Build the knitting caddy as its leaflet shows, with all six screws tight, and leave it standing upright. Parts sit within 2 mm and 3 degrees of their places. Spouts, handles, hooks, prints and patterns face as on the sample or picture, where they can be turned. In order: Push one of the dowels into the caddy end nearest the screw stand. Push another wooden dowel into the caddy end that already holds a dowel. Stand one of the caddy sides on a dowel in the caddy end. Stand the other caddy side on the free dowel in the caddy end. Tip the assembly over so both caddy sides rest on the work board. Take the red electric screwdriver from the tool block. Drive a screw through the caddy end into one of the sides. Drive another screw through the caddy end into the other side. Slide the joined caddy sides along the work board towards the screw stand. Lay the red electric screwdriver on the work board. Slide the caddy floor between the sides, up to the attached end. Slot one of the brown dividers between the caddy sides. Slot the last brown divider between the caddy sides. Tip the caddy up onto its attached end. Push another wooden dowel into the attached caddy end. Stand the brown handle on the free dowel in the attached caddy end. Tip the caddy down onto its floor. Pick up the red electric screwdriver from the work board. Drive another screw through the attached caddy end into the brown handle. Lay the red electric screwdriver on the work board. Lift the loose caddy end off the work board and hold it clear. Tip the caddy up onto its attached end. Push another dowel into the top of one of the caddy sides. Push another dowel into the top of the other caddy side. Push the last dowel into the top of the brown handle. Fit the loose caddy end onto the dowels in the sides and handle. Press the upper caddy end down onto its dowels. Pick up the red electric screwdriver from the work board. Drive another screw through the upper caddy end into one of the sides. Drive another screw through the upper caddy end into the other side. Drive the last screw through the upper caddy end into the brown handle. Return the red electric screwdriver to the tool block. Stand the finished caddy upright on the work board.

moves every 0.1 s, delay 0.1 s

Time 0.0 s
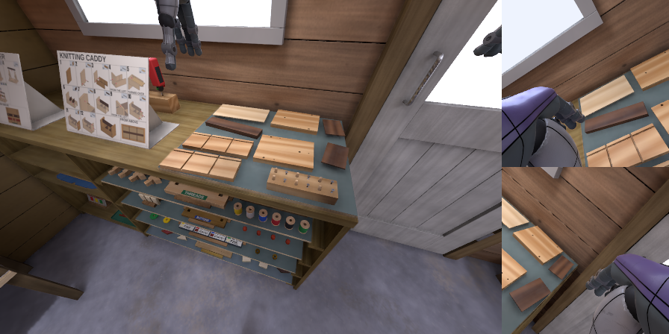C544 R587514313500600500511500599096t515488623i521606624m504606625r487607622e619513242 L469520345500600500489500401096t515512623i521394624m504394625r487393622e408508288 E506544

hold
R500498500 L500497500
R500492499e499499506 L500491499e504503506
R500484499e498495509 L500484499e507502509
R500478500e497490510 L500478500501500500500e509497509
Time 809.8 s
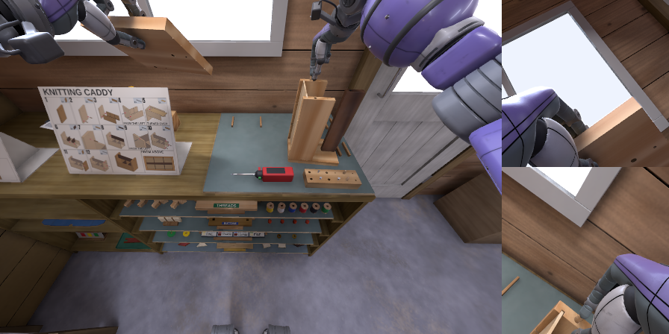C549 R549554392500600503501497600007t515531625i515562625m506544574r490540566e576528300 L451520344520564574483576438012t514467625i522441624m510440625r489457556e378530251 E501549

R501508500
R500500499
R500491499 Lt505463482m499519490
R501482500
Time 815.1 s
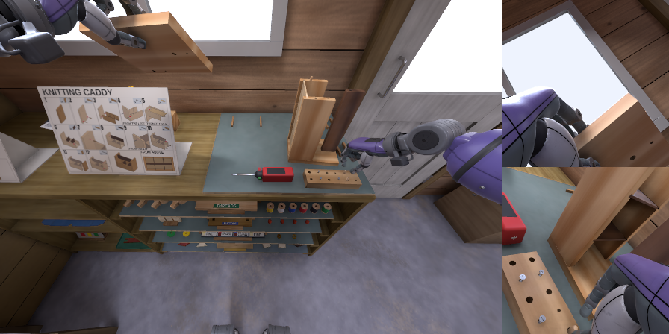C549 R582609343500600500451500587009t515530624i515564625m506544574r490540566e620549254 L451520344520565574483576438012t516467625i524439625m503441625r489457556e378530250 E501549

R500507500
R500510500e499500502
R501510500 Lt501463482m495518489
R501508500
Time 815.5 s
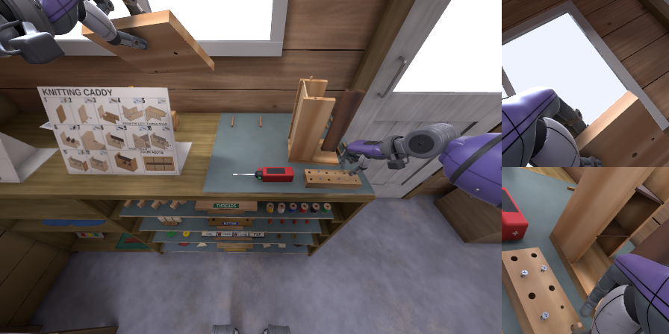C549 R582613343500600501451500587009t515530624i515564625m506544574r490540566e620550254 L451520344520564574483576438012t518467625i524440625m509441625r489457556e378530250 E501549

R500506500
R500503500
hold
hold
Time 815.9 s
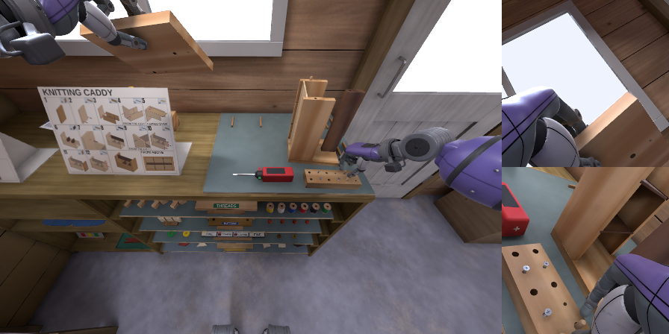C549 R582614343500600500451500587009t515530624i515564625m506544574r490540566e620550255 L451520344520565574483576438012t517467625i523440625m506441624r489457556e378530250 E501549

hold
Rt500506500i500496500
Lm499517490
Ri500496500
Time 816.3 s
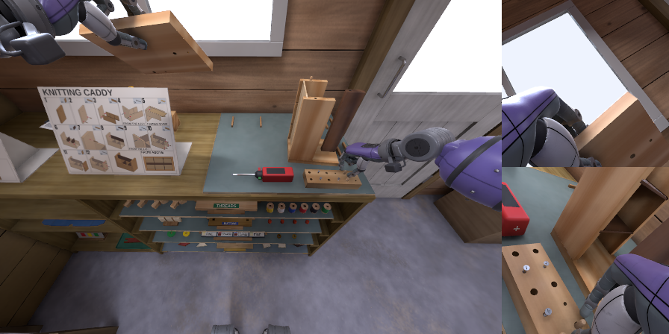C549 R582614343500600500451500587003t515534625i516561625m506544574r490540566e620550255 L451520344520565574483576438012t517467625i523440625m507441624r489457556e378530250 E501549

Rt500505500i500496500
Rt500505500i501496500
Rt500505500i501496500 Lt501463482i497514494m495519490
Rt500502499i500499499
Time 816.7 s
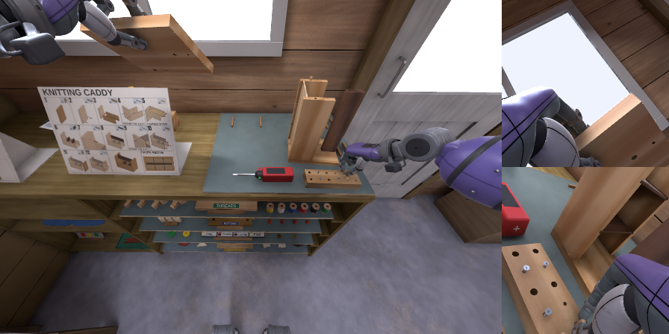C549 R582614343500600500451500587000t515538625i516558626m506544574r490540566e620550255 L451520344520565574483576438012t517467625i524440625m508441625r489457556e378530250 E501549

Rt500505498i500495498m500500498r500500498
Rm500500497r500500497 Lt503463482i498516493m501517490
Ri501495499
Rm500500497r500500497
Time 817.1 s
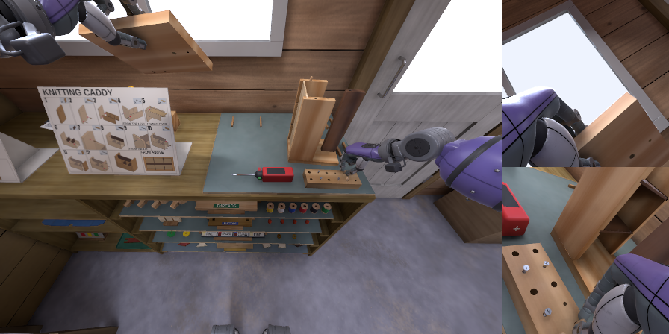C549 R582614343500600500451500587000t515538624i516557625m506544572r490540563e620550255 L451520344520565574483576438012t517467625i523440625m511441624r489457556e378530250 E501549

Rm500500497 Lt501463482i498514494m494519489
Rm500500497r500501498
hold
hold
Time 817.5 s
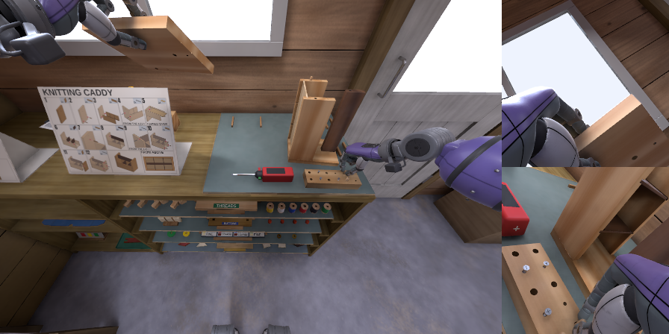C549 R582614343500600500451500587000t515538624i516557625m506544569r490541561e620550255 L451520344520565574483576438012t516467625i523440624m510441624r489457556e378530250 E501549

Rt501505499m500500499r500501499
hold
hold
R500497500
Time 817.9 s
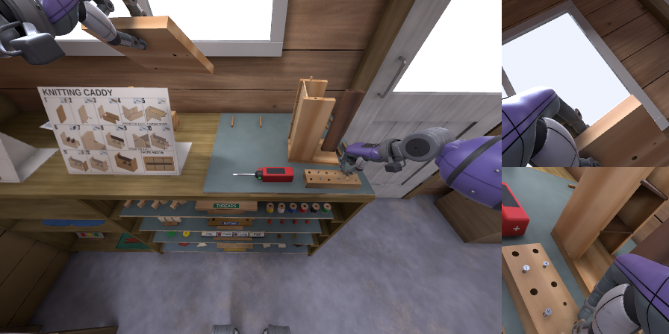C549 R582614343500600500451500587000t515538625i516557625m506544568r490542560e620550255 L451520344520565574483576438012t516467625i523440624m510441624r489457556e378530250 E501549

R500493500 Lt503463482i498513495m495520489
R499485501
R497477501
R493466504 Lt503463482m498519490
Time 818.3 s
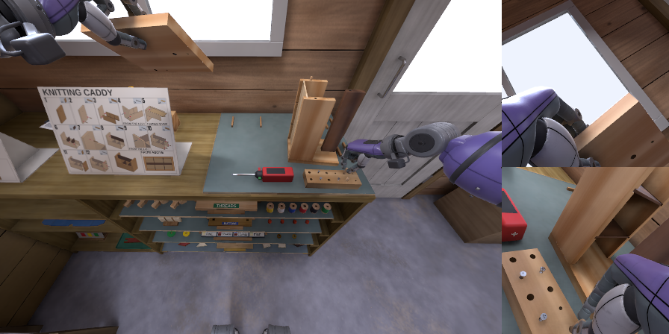C549 R581608343500600500451500587000t515538625i516557625m506544568r490542560e620549254 L451520344520565574483576438012t516467625i523440625m506441625r489457556e378530250 E501549

R489458506
R487453507
R485449509 Lm495520488
R485447509e494487518
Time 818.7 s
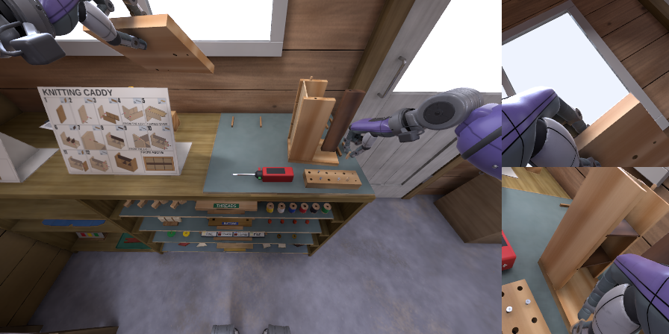C549 R576588347500600501451500587000t515538625i516557625m506544568r490542560e619545258 L451520344520565574483576438012t517467625i524440625m510441625r489457556e378530250 E501549

R485448509e493486519
R485448509e491486521
R484448509
R484447509
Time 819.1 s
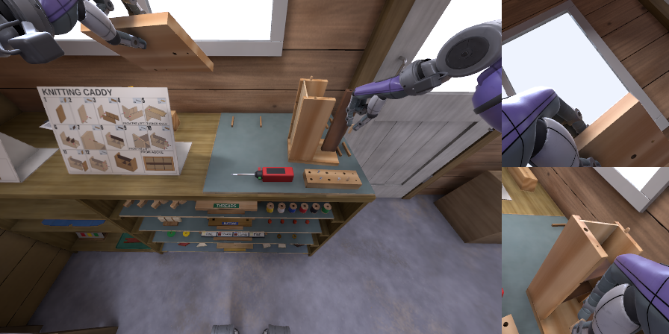C549 R569565350500600500451500587000t515538625i516557625m506544568r490542560e615538267 L451520344520565574483576438012t516467625i524440625m508441624r489457556e378530250 E501549

R483450509
R478457512
R472468516
R465482521
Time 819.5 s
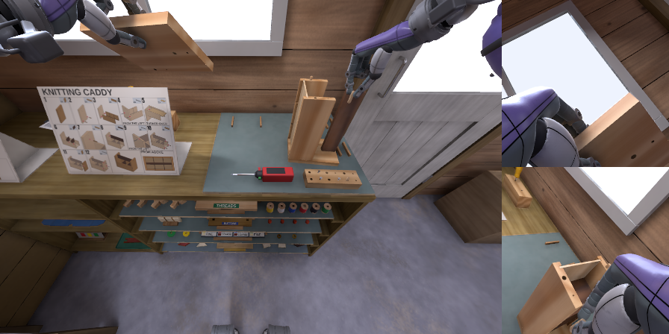C549 R560547356500600500451500587000t515538625i516557625m506544568r490542560e607532279 L451520344520565574483576438012t516467625i524440625m508441625r489457556e378530250 E501549

R462495523500500500500e473491526
R468505520
R477510514
R487514507
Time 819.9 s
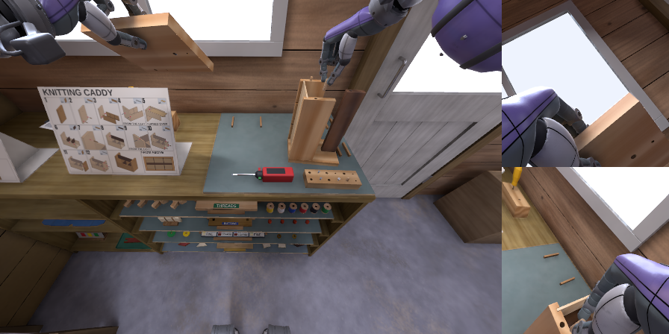C549 R546548364501600500451501587000t515538625i516557625m506544568r490542560e597531288 L451520344520565574483576438012t516467625i524440625m508441624r489457556e378530250 E501549

R496510502
R500505500
hold
hold
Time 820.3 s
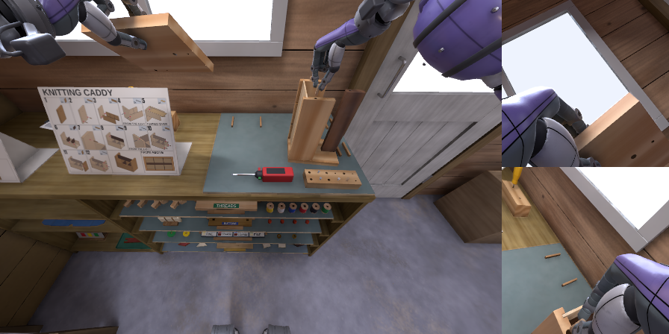C549 R545551365500600500451500587000t515538625i516557625m506544568r490542560e597532288 L451520344520565574483576438012t516467625i524440625m508441624r489457556e378530250 E501549

R501502500
R501505500
R501506499
R501506499
R500505500
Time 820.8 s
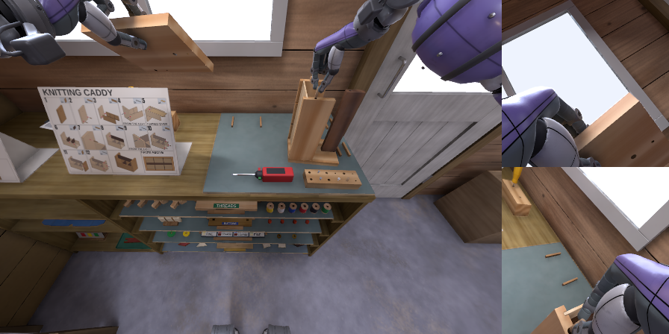C549 R545553364500600500451500587000t515538625i516557625m506544568r490542560e597533288 L451520344520565574483576438012t516467625i524440625m508441625r489457556e378530250 E501549

R500504500t502505498m500500499
hold
hold
hold
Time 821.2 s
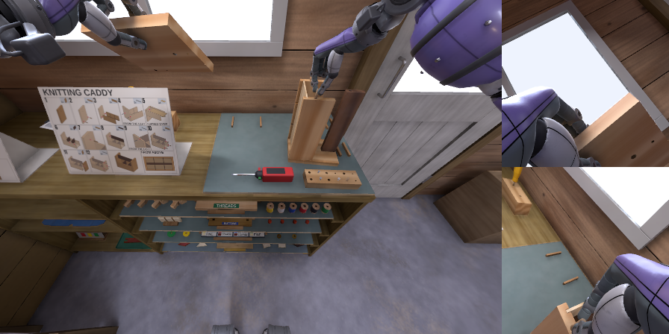C549 R546554364500600500451500587000t516538624i516557625m506544567r490542560e598534287 L451520344520565574483576438012t516467625i524440625m508441624r489457556e378530250 E501549

Rt501504499i500497499
Rt500501500i500499500
Rt500499500i500501500
Rt500499500i500501500
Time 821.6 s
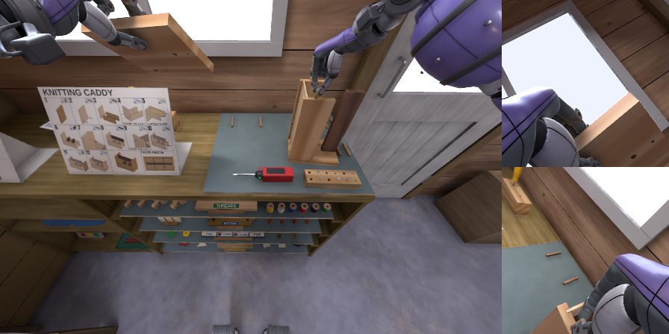C549 R546554364500600500451500587000t516538624i516558626m506544567r490542560e598534287 L451520344520565574483576438012t516467625i524440625m508441625r489457556e378530250 E501549

Rt500498500i500502500
Rt500497500i500503500
Rt500496500i499504500
Rt500496500m500500502r500499501
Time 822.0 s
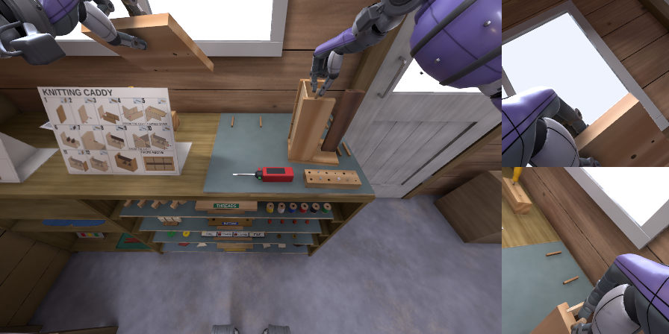C549 R546554364500600500451500587002t516535624i516560626m506544567r490542560e598534287 L451520344520565574483576438012t516467625i524440625m508441625r489457556e378530250 E501549

Rm500499503r500499503
Rm500500505r500499504
Rm500500505r500499504 Li498513495m497520489
Rm500500502
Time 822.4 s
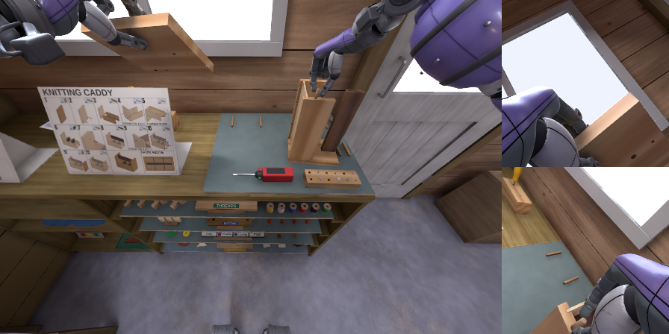C549 R546554364500600500451500587006t515532624i515563626m507543571r490541563e598534287 L451520344520565574483576438012t516467625i524440625m508441625r489457556e378530250 E501549

R500499500m500500502r500500502
R500496500 Lm499518490
R500493499
R502490496
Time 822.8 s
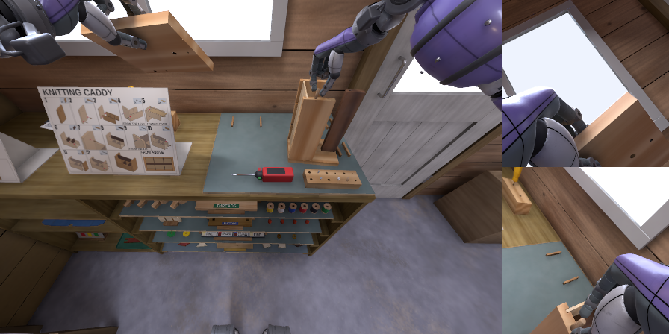C549 R546553364500600500451500587006t516532624i515563626m507543573r490540566e597533288 L451520344520565574483576438012t516467625i524439625m505441625r489457556e378530250 E501549

R504489493 Lt502463482m500517491
R504491492
R503495493
R502498496 Lm498519489
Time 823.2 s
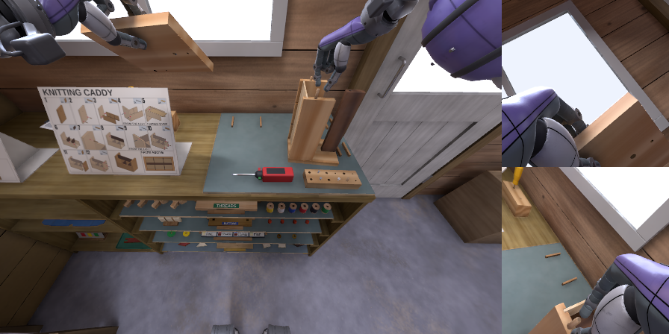C549 R547549362500600500451500587006t516532624i515563626m507543574r490540566e599532286 L451520344520565574483576438012t516467625i524439625m507441625r489457556e378530250 E501549

hold
hold
Lm501515492
R500501500
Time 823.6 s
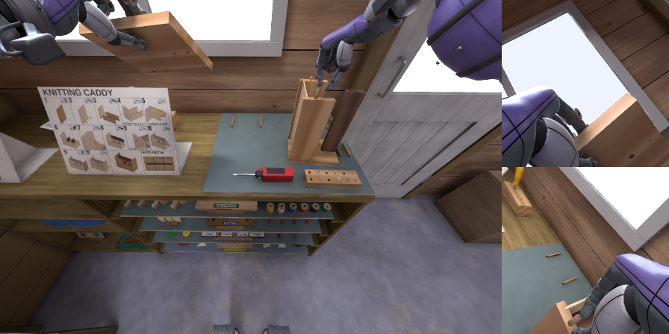C549 R547549361500600500451500587006t516532624i515563626m507543574r490540566e599532286 L451520344520565574483576438012t516467625i523439625m503441624r489457556e378530250 E501549

R500502500
R500505500
R500507500
R500509500
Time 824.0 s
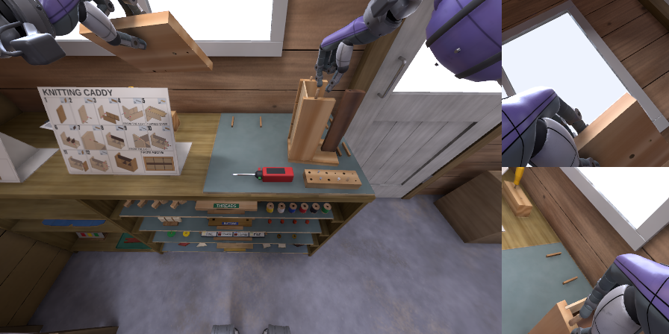C549 R547550361500600500451500587006t516532624i515563626m507543574r490540566e600533286 L451520344520565574483576438012t515467625i523439625m503441624r489457556e378530250 E501549

R501511500
R501513500
R501515500
R501518500 Lt501463482
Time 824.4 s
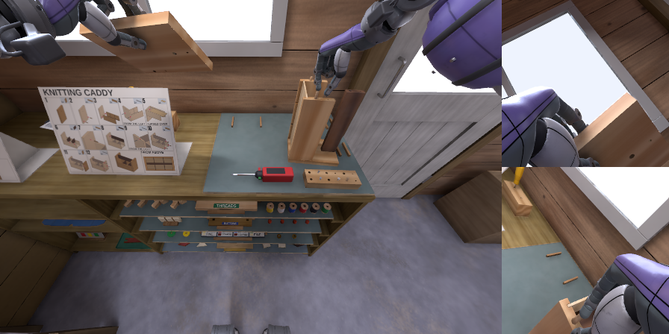C549 R547552362500600502451498587005t516532624i515561625m507543574r490540566e600534285 L451520344520564574483576438012t515467625i523439625m503441624r489457556e378530251 E501549

R501520500
R501521499
R501520499497500499500i499503501
R502519499i499505502
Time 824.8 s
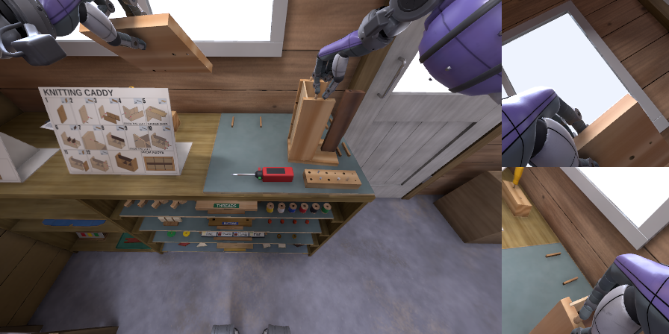C549 R547555362499600503451497587004t516532624i516559624m507543574r490540566e601536285 L451520344520564574483576438012t514467625i523439625m503440625r489457556e378530251 E501549

hold
R502518500i499507503
Ri499507503
Ri499508502
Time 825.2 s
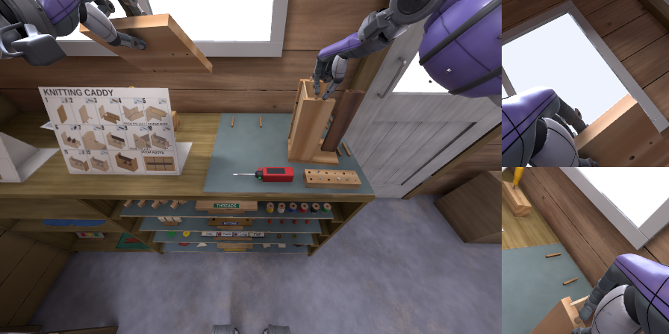C549 R547555362498600503451496587004t516532624i516560625m507543574r490540566e601536285 L451520344520564574483576438012t514467625i523439625m503440625r489457556e378530251 E501549

Ri499508502
hold
R501517499i499508502
R501514499
R501509499i499509502
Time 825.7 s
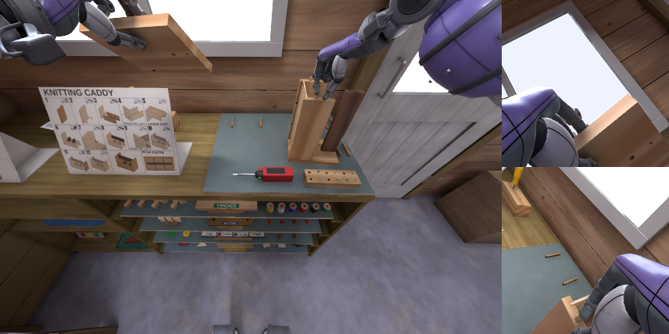C549 R547555362499600503451496587005t516532624i515561625m507544574r490540566e601536285 L451520344520564574483576438012t514467625i523439625m503440625r489457556e378530251 E501549

R501501500
R501492500 Li498515494m502517492
R500483501e496487504
R500478500i500496499
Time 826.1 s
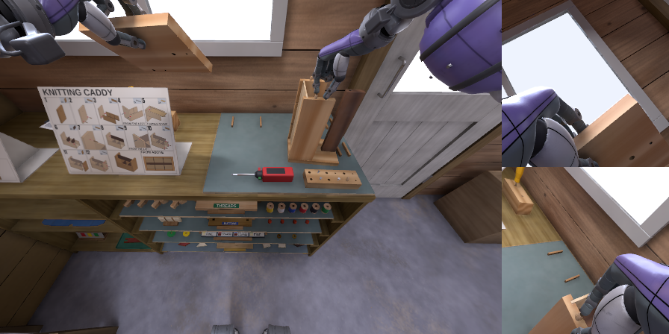C549 R547552361500600500451500587009t516532624i515569627m507544574r490540566e600533285 L451520344520565574483576438012t514467624i524439625m506440625r489457556e378530250 E501549

R500483499i500494499 Lm498520489
R500488500 Li498513495
R500495500
Lt506464483i498511496m494523487
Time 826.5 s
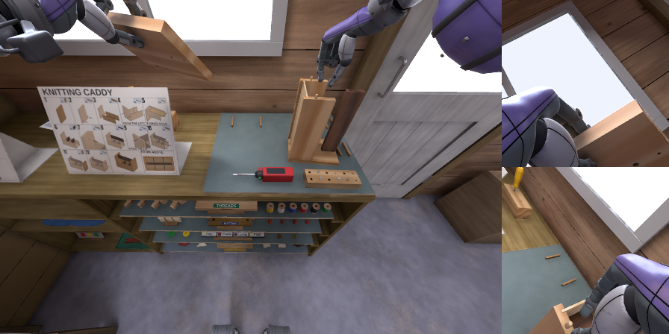C549 R547545361500600500451500587007t516532624i515563626m507544574r490540566e599530286 L451520344520564574483576438011t512466624i524442624m511439626r489457556e378530250 E501549

hold
hold
Ri500499500 Lt508464482m499521488
Lm500519490
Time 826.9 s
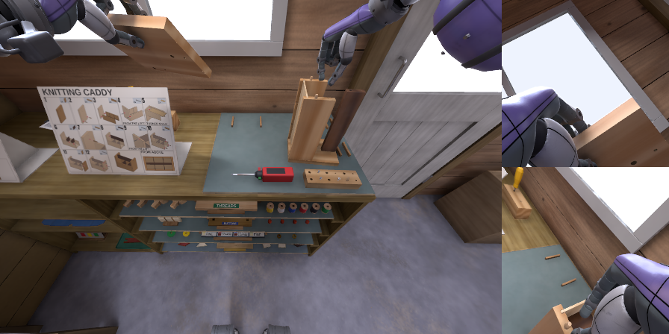C549 R547545361500600500451500587006t516532624i515563626m507544574r490540566e599530286 L451520344520564574483576438012t513467624i525440625m505440625r489457556e378530250 E501549

R501501500
Li497514494
Lt504464482m504515492
hold
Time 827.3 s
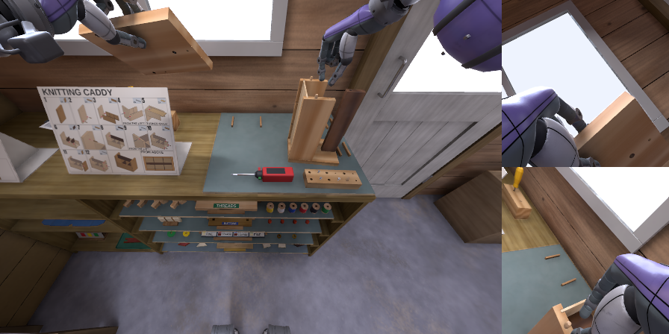C549 R547545361500600500451500587006t516532624i515562626m507544574r490540566e599530286 L451520344520565574483576438011t517467625i524439625m500442624r489457556e378530250 E501549

Lt501464482i497516493
R501501499t500498500i500502500 Lt501464483m501517491
R506501495 Li497516494m500519490
R513500490
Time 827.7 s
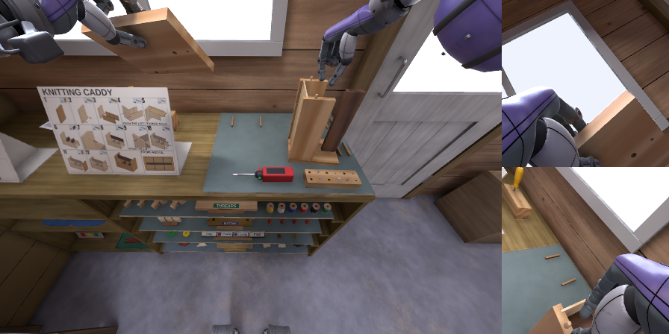C549 R548546361500600500451500587007t515531624i515563626m507544574r490540566e600530285 L451520344520565574483576438012t517466624i524439625m506440625r489457556e378530250 E501549

R525500481
R533503474 Lm496520488
R535511473
R531521476
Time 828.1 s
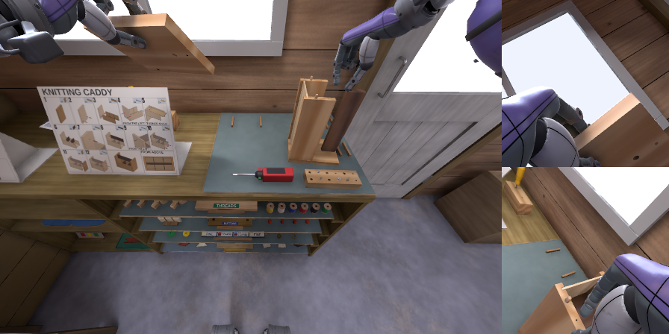C549 R559547352500600501451500587009t515530624i515564626m507544574r490540566e610533275 L451520344520564574483576438012t516467625i525440625m507440625r489457556e378530250 E501549

R526534481 Lt502463482i497514495m499519490
R520544485e518511470
R516549488 Lm501517491
R516550488 Li497516494m505514493
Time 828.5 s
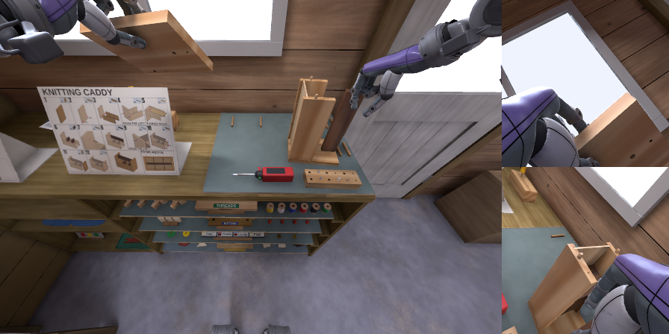C549 R569562345500600500451500587009t515530624i515564626m507544574r490540566e618538262 L451520344520565574483576438011t516467625i524439625m500442624r489457556e378530250 E501549

R516553488
R516552488 Lm501517491
R515551488 Lt502464483m499519489
R515550489
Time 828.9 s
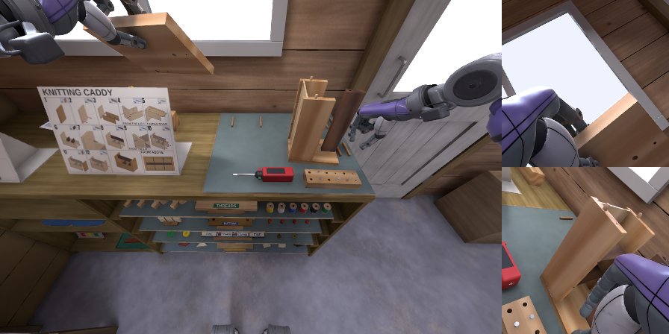C549 R576585339500600500451500587009t515530624i515564626m507544574r490540566e622542252 L451520344520565574483576438012t516467625i525439625m505440625r489457556e378530250 E501549

R513549490
R510545493
R505536495
R502523498
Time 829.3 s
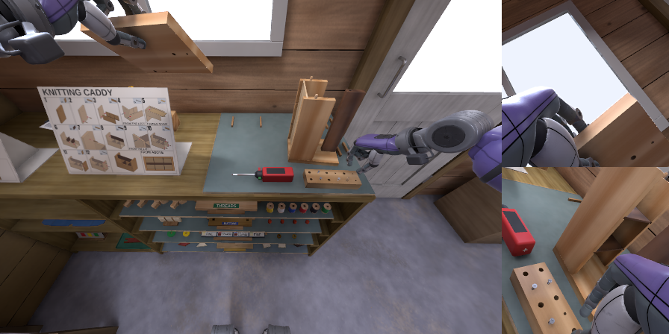C549 R581605336500600500451500587009t515530624i515564626m507544574r490540566e623545248 L451520344520565574483576438012t515467625i525439625m503440625r489457556e378530250 E501549

R501512500
R500504500
hold
hold
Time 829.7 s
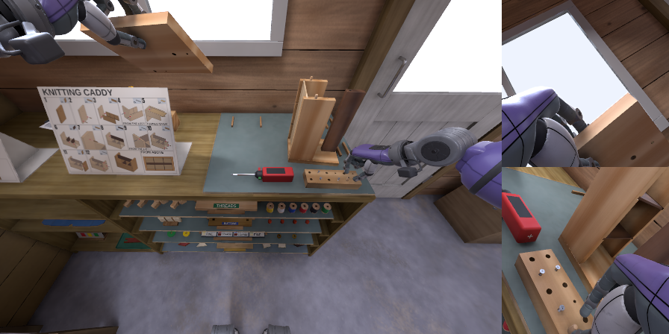C549 R581609335500600500451500587009t515530624i515564626m507544574r490540566e623546248 L451520344520565574483576438012t515467625i525439625m503440625r489457556e378530250 E501549

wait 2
R500499500
hold
R500499500
hold
Lt501464483i496516493
hold
R500501500
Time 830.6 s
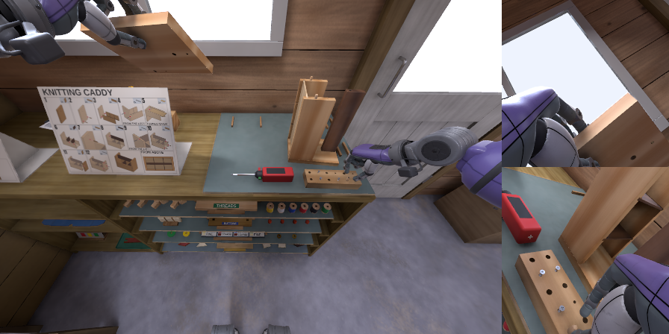C549 R581609335500600500451500587009t515530624i515564626m507544574r490540566e623546248 L451520344520565574483576438012t515467625i523439625m503440625r489457556e378530250 E501549

R500504500
R500507500
R500510500e499500503
R500510500
